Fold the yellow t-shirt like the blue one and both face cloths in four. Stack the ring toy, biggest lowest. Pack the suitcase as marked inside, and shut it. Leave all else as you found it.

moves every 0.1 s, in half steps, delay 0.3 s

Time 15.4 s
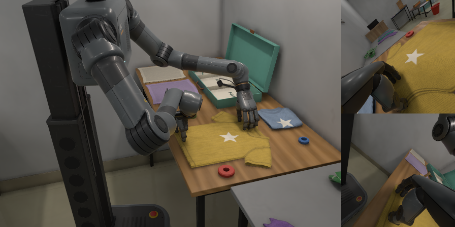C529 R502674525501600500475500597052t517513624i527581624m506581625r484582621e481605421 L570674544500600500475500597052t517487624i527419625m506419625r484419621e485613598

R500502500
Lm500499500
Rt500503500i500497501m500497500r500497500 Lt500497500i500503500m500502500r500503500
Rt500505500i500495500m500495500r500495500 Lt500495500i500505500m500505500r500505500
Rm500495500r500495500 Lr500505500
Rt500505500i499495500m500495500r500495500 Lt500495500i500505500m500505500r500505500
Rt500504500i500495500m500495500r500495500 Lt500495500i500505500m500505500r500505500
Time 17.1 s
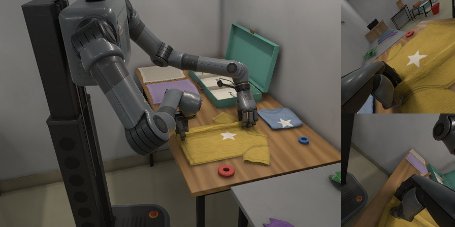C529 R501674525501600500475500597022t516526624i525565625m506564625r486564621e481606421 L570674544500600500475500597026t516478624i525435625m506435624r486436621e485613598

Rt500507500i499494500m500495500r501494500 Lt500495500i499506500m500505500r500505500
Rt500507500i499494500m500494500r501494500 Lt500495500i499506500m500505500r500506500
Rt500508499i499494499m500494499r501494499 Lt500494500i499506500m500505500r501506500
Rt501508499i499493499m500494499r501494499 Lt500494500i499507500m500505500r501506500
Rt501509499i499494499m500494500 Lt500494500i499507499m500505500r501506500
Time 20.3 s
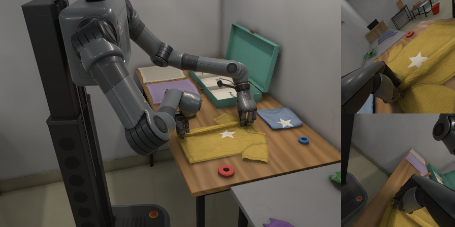C529 R502674525501600500475500597000t515539625i524551625m506552625r487548621e481606421 L570674543500600500475500597000t516464624i524448625m506449625r487453621e485613598

R499458504 L497458505
R497454505 L497454505
R498452507 L498452507
R499450509 L499450509
R499448511 L497448510
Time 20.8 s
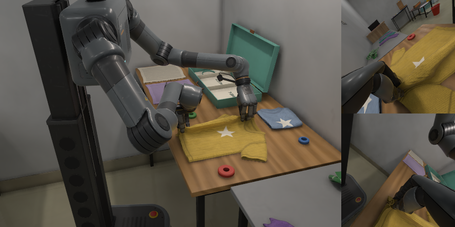C529 R502666526501600500475500597000t515539625i524551625m506552625r487548621e482604420 L569666544500600500475500597000t516465624i524448625m506449625r487453621e485612600

R498448511 L498450511
R496450512 L498450513
R496456512 L496456512
R496460514 L496460512
R496464514 L498466511
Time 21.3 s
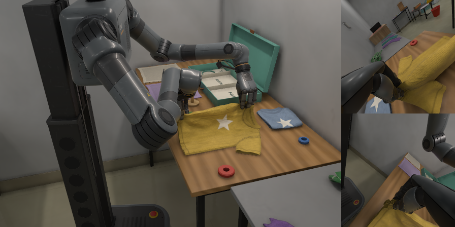C529 R501653528501600500475500597000t515539625i524551625m506552625r487548621e486601420 L569653547500600500475500597000t516465624i524448625m506449625r487453621e484610605

R498470511501500502500 L499470511
R497484505 L498482507
hold
R500498500
hold
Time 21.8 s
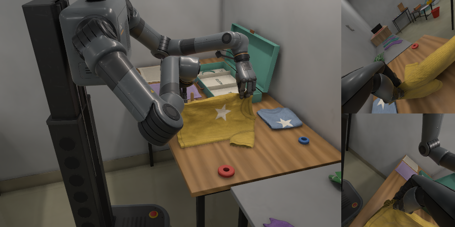C529 R501643531500600500475500597000t515539625i524551625m506552625r487548621e489599422 L568643550500600500475500597000t516465624i524448625m506449625r487453621e485608608

R500500500
hold
hold
hold
hold
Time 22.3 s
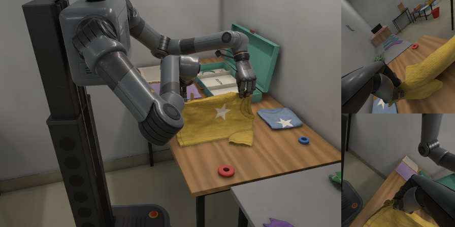C529 R501643531500600500475500597000t515539625i524551625m506552625r487548621e490599422 L568643550500600500475500597000t516465624i524448625m506449625r487453621e485608609

hold
hold
hold
hold
hold
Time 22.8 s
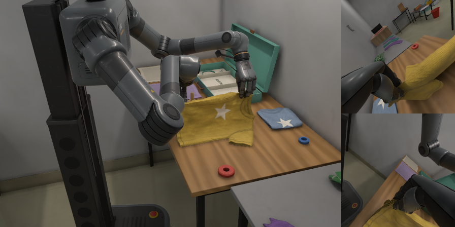C529 R501643531500600500475500597000t515539625i524551625m506552625r487548621e490599422 L568643550500600500475500597000t516465624i524448625m506449625r487453621e485608609

hold
hold
hold
hold
hold
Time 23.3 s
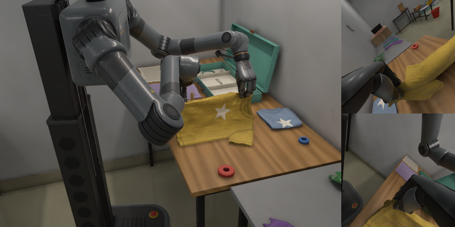C529 R501643531500600500475500597000t515539625i524551625m506552625r487548621e490599422 L568643550500600500475500597000t516465624i524448625m506449625r487453621e485608609

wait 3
R501498502 L500498500
R498488507 L498488507
R496476512 L496476514
R493466517 L496468518
R493462522 L495462523
R494460525 L493458523
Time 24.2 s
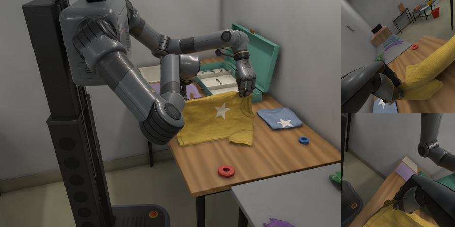C529 R500641532500600500475500597000t515539625i524551625m506552625r487548621e490599422 L568641551500600500475500597000t516465624i524448625m506449625r487453621e485607609

R494456525 L492456526
R491452529 L493452530
R491450530 L493452530
R492448532 L492450532
R490448533 L492448532
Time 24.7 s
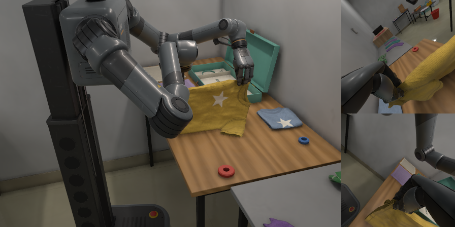C529 R499630538500600500475500597000t515539625i524551625m506552625r487548621e496598428 L566630557500600500475500597000t516465624i524448625m506449625r487453621e484605613

R490450533 L492448532
R491452530 L492452532
R491454530 L491454530
R491456530 L491456530
R491460529 L493460528
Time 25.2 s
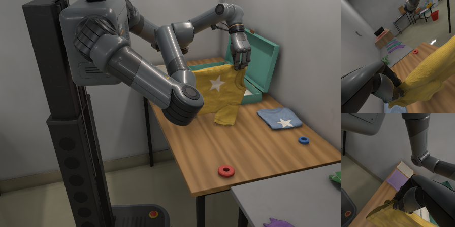C529 R497617547500600500475500597000t515539625i524551625m506552625r487548621e504595438 L564617566500600500475500597000t516465624i524448625m506449625r487453621e484600618

R492464526 L494464525
R495468523e512492534 L495468523
R496474518 L496474518
R497484510 L498484511
hold
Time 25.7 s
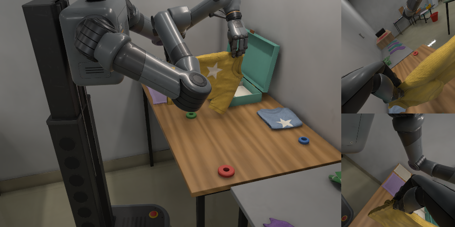C529 R495606555500600500475500597000t515539625i524551625m506552625r487548621e510590448 L562606574500600500475500597000t516465624i524448625m506449625r487453621e483596622

hold
R499500498
hold
hold
hold
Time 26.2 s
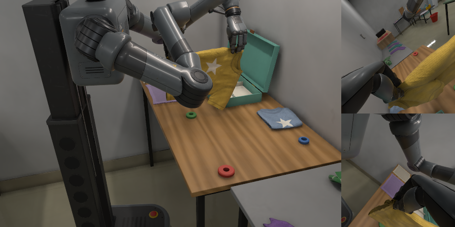C529 R494603557500600500475500597000t515539625i524551625m506552625r487548621e511589452 L562603576500600500475500597000t516465624i524448625m506449625r487453621e483594624

hold
hold
hold
hold
hold
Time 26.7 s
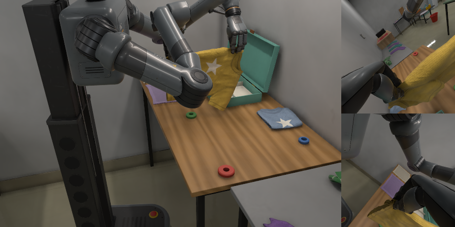C529 R494603557500600500475500597000t515539625i524551625m506552625r487548621e511589452 L562603576500600500475500597000t516465624i524448625m506449625r487453621e483594624

hold
hold
hold
hold
hold
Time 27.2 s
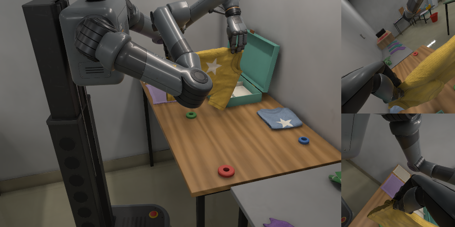C529 R494603557500600500475500597000t515539625i524551625m506552625r487548621e511589452 L562603576500600500475500597000t516465624i524448625m506449625r487453621e483594624

R502504493 L501504491
R503510484 L503510484
R505514477 L505514477
R507514477 L506514475
R506516475 L506516475
R506518475 L506520475
R506522475 L506522475
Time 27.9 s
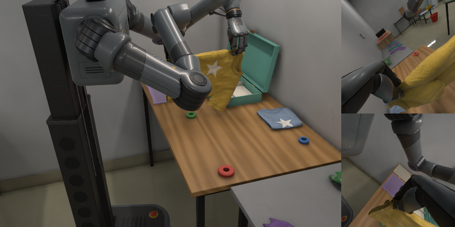C529 R495605554500600500475500597000t515539625i524551625m506552625r487548621e510590449 L562605573500600500475500597000t516465624i524448625m506449625r487453621e484595622

R507524472 L507522472
R507526470 L507524470
R507526470 L507526470
R509528470 L507528470
R509530470 L507530470
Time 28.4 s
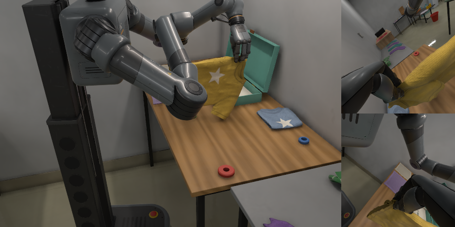C529 R497610547500600500475500597000t515539625i524551625m506552625r487548621e506593440 L564610566500600500475500597000t516465624i524448625m506449625r487453621e486597619

R507530470 L509530470
R508532468 L508530468
R508532468 L508530468
R508530468 L508530468
R508530468 L506530468
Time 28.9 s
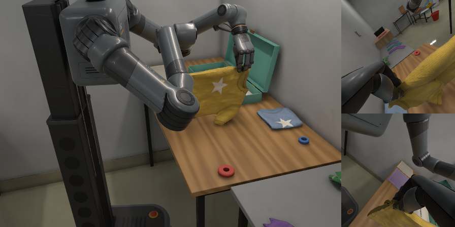C529 R499618539500600500475500597000t515539625i524551625m506552625r487548621e500595431 L566618557500600500475500597000t516465624i524448625m506449625r487453621e487600615

R509530470 L506530468
R509528470 L507528470
R509528470 L509528471
R507526472 L507526470
R506526473 L506526473
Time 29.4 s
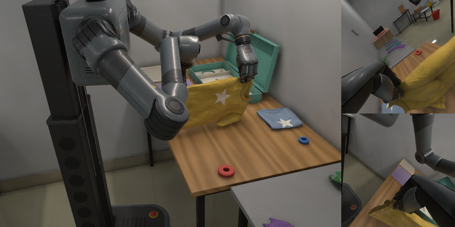C529 R501626530500600501475499597000t515539625i524551625m506552625r487548621e493595422 L568627549500600500475500597000t516465624i524448625m506449625r487453621e489603610

R506524475 L506522475
R506524475 L507522477
R506520479 L505520477499500498500
R506518479 L504520480
R504518482 L504518482
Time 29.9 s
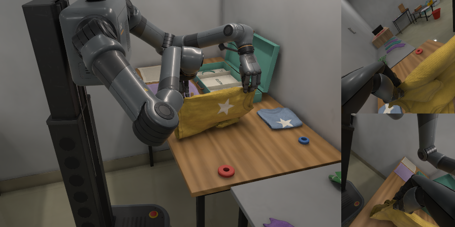C529 R503634522500600501475499597000t515539625i524551625m506552625r487548621e485594414 L571634541500600500475500597000t516465624i524448625m506449625r487453621e491605605

R503516484 L503514484
R501508491 L501508491
R501502497
hold
hold
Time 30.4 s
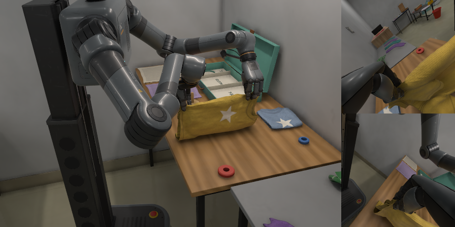C529 R504639517500600501475499597000t515539625i524551625m506552625r487548621e482593411 L572639536500600500475500597000t516465624i524448625m506449625r487453621e492606602

hold
hold
hold
hold
hold
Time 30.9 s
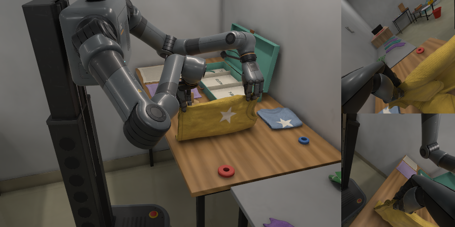C529 R504639517500600501475499597000t515539625i524551625m506552625r487548621e482593411 L572639536500600500475500597000t516465624i524448625m506449625r487453621e492606602

R502506493 L502506493
R504514486 L504514486
R504518482 L504518482
R504520482 L504518482
R504522482 L504520480
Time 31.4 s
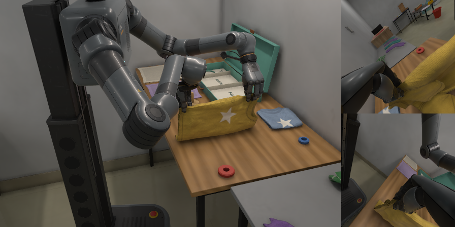C529 R505640516500600500475500597000t515539625i524551625m506552625r487548621e482593410 L572640535500600500475500597000t516465624i524448625m506449625r487453621e492606601

R506522479 L506522479
R507524477 L507524477
R506526475 L506524475
R507528472 L506528473
R507528472499500498500 L507528472
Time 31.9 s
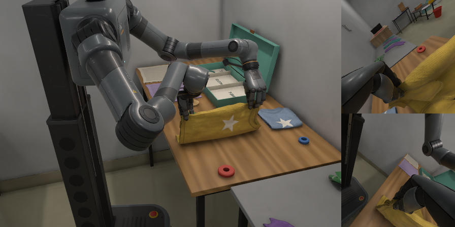C529 R506646511500600501475499597000t515539625i524551625m506552625r487548621e478592408 L573646529500600500475500597000t516465624i524448625m506449625r487453621e493607597

R507528472 L507528472
R507528470 L507528470
R507530470 L507530470
R509530470 L507528470
R509530470 L507528470
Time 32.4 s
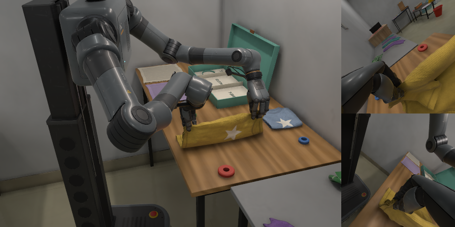C529 R508653503501600500475500597000t515539625i524551625m506552625r487548621e474591404 L575654522500600500475500597000t516465624i524448625m506449625r487453621e495607591

R507528470 L509528470
R507528470 L507530470
R509528470 L507528472
R507526472 L508524474
R508524474 L506524473
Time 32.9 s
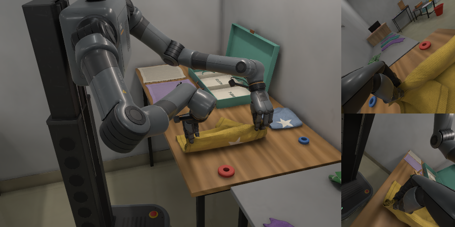C529 R510662495501600501475500597000t515539625i524551625m506552625r487548621e471589402 L577662514500600500475500597000t516465624i524448625m506449625r487453621e498607583

R506522475 L506522473
R506520475 L506520475
R506516475 L506516475
R507514477 L507512477
R506512479 L506512479
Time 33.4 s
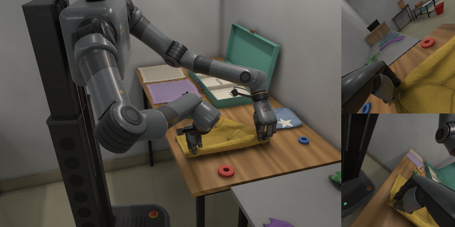C529 R512668488501600501475500597000t515539625i524551625m506552625r487548621e469588401 L579669506500600500475500597000t516465624i524448625m506449625r487453621e500606575

R504510482 L504510482
R502506489 L503504490502500499500
L501500496
hold
hold
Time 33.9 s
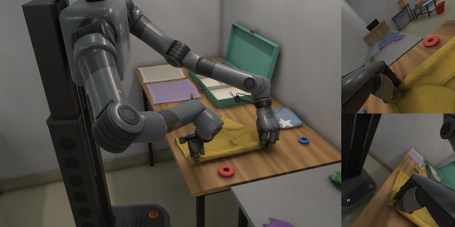C529 R513672482501600501475500597000t515539625i524551625m506552625r487548621e467588400 L581672500500600500475500597000t516465624i524448625m506449625r487453621e502603567

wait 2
Rt508541478m500487493 Lt506460479m500513493r500499500
R500498500t506528487i499487494m500495496r499507501 Lt504472487i499514493m500504496r499493501
Rt503501497i501508500m500512500r498517501 L500498500t501497497i501494499m500488500r498482501
Rt502480500i502523500m500520500r498526500 Lt500516499i502478499m500480500r498474500
Rt502476500i502522500m500518500r498521500 Lt500521500i502479500m500484499r498479500
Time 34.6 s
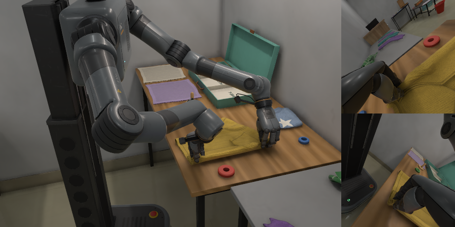C529 R513672482501600501475500597000t515539625i524551625m506552625r487548621e467587400 L581672500500600501475500597000t516465624i524448625m506448625r487452621e502603566

Rt501479500i502518499m500514499r499512499 Lt500520501i502481499m500485499r499489499
Rt500492499i501507499 Lt500508501i501493500m500492500r500496499
Rt500499500i500502500m500503500 Lm500496500
Lt500499500
Li500501500
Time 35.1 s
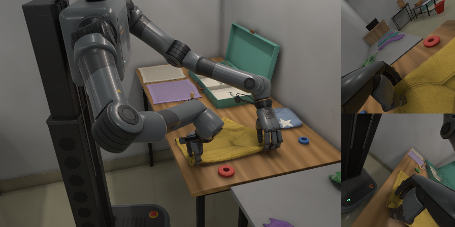C529 R513672482501600501475500597041t517517624i526575625m506574624r485575621e467587400 L581672500500600501475500597041t517483623i526425624m506426624r485425622e502603566

hold
R500498500
L500498500
R500498500
R500498500 L500496500
R499496498
L500498500
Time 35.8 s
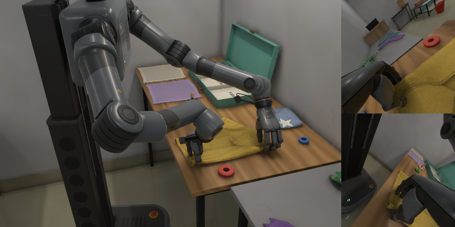C529 R513671482501600501475500597042t517518624i526576625m506576625r485576621e467587400 L581672500500600500475500597042t517482624i526424625m506424624r485424621e502603566

R500498500
R500498500 L500498500
L500498500
R500498500 L500498500
R500498500 L500498500
R499498498 L500496500
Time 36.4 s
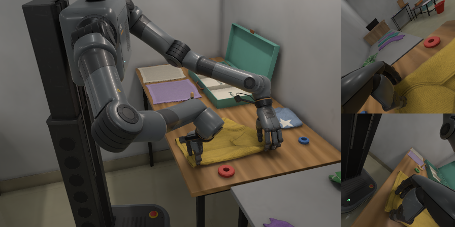C529 R513671482501600501475500597042t517518624i526576625m506576625r485576621e467587399 L581671500500600501475500597042t517482624i526424625m506424624r485424621e502602566

R499498498
hold
hold
R500482500 L500476500
R501466502 L500454500
R499458503 L499448503
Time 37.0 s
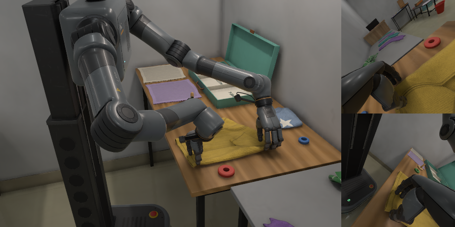C529 R513670481501600501475500597042t517518624i526576625m506576625r485576621e467586399 L581670500500600501475500597042t517482624i526424625m506424624r485424621e502602567

R497458505 L495454510
R498464511 L486462528e495508546
R496472518 L476470546e485514566
R489476537 L464478569
R485480556 L454482583
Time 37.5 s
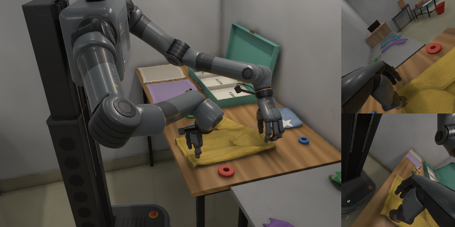C529 R513662482501600501475500597042t517518624i526576625m506576625r485576621e467582397 L581660501501600500475500597042t517482624i526424625m506424624r485424621e502603571

R481484568 L453490586
R482490572 L456496581499502503500
R482496565 L460502575
R484502558 L461508572
R484506554 L461512570
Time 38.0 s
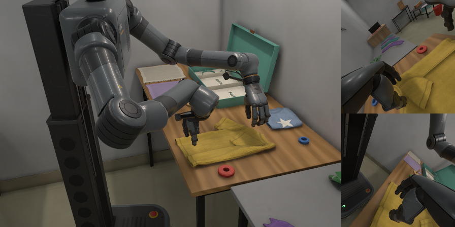C529 R510656493501600500475500597042t517518624i526576625m506576625r485576621e470585400 L571654519501600501475500597042t517482624i526424625m506424624r485424621e494609592

R483510550 L464512567
R483512548 L466516562
R485514543 L470518555
R487516536 L474518547
R489516529 L477516539
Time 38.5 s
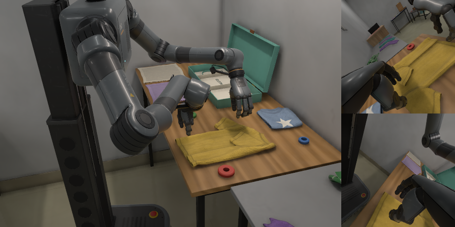C529 R506657509501600500475500597042t517518624i526576625m506576625r485576621e475595408 L560656539501600500476500597042t517482624i526424625m506424624r485424621e481611608

R493508517 L487512523
hold
L500500500
hold
R500502500t500504500i500496500m500497500r500498500 L500500500500498500500t500497500i500503500m500502500r500503500
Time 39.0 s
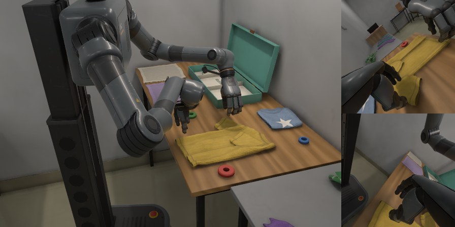C529 R503660518501600500475500597042t517518624i526576625m506576625r485576621e477602414 L554660550500600500476500597042t517482624i526424625m506424624r485424621e472611615

R501506496t500505499i500497499m500499499r500495500 L498506501t500496500i500502500m500501500r500504500
R499512492t501517497i499491498m500495499 L496514501t501484497i499508498m500504499
R501518489t500501500i500499500m500499500 L496520499t500498500i500502500m500503500
R501522489t501512498i499493499m500496500 L496522499t501490498i499507499m500504500
R501524489t499494501i500501501m500499501 L496524499t499506501i500498501m500501501
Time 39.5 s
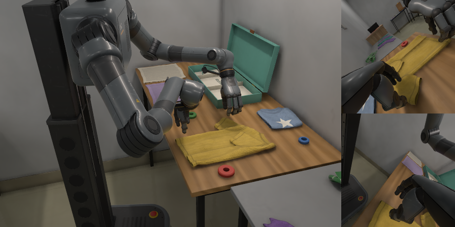C529 R503661518501600500475500597037t517521624i526573625m506574624r485574621e477602414 L554661550500600500475500597038t517480624i526426625m506425624r485427621e472611615

R501526489 L496524501
R501526491t499493501 L496526501
R501526496 L498526501
R499526498 L499524498
R500524500 L500522500
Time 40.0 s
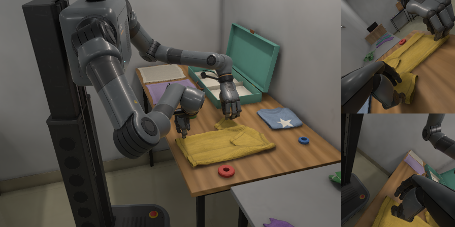C529 R503667514501600500475500597029t517524623i526570625m506571625r485571621e474602413 L553668551500600500475500597031t517477623i526429625m506428625r485428621e470613614

R500522500 L500520500
R500516500 L500516500
R500510500
hold
L498504501
